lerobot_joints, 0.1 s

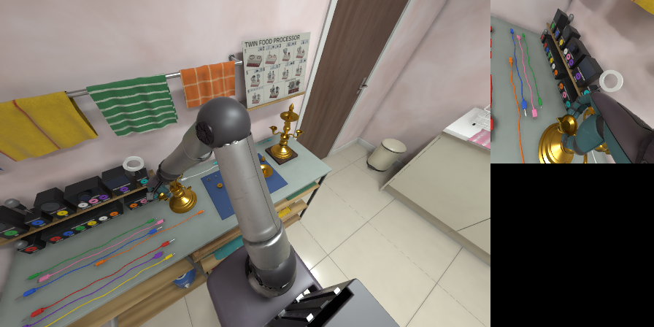R joints -4 33 19 106 26 8 -49, 537 227 1022, 2 0 -100, 75 66 2, 36, tips 15 20 124, 23 71 125, 6 71 126, -10 43 56, -22 42 50. Torso joints 770. Base. Camera 10 114 1655, 58 -35 -74, -52 -86 0
{"j1.pos": -4.0, "j2.pos": 32.7, "j3.pos": 19.5, "j4.pos": 105.8, "j5.pos": 25.8, "j6.pos": 8.3, "j7.pos": -49.2, "grip.pos": 37, "thumb_x.pos": 14.7, "thumb_y.pos": 20.4, "thumb_z.pos": 124.3, "index_x.pos": 23.4, "index_y.pos": 71.5, "index_z.pos": 125.2, "middle_x.pos": 6.4, "middle_y.pos": 71.0, "middle_z.pos": 125.7, "ring_x.pos": -10.0, "ring_y.pos": 42.6, "ring_z.pos": 55.6, "little_x.pos": -21.9, "little_y.pos": 41.8, "little_z.pos": 50.5, "t1.pos": 770.2, "forward.pos": 0.0, "left.pos": 0.0, "turn_left.pos": 0.0}

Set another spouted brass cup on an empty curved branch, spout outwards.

{"j1.pos": -3.4, "j2.pos": 33.2, "j3.pos": 20.1, "j4.pos": 106.0, "j5.pos": 25.8, "j6.pos": 7.7, "j7.pos": -49.5, "grip.pos": 22, "thumb_x.pos": 15.2, "thumb_y.pos": 32.3, "thumb_z.pos": 122.3, "index_x.pos": 22.7, "index_y.pos": 65.9, "index_z.pos": 124.2, "middle_x.pos": 6.3, "middle_y.pos": 64.9, "middle_z.pos": 123.5, "ring_x.pos": -10.4, "ring_y.pos": 42.0, "ring_z.pos": 55.9, "little_x.pos": -21.4, "little_y.pos": 41.8, "little_z.pos": 50.4, "t1.pos": 770.3, "forward.pos": -0.1, "left.pos": 0.0, "turn_left.pos": 0.0}
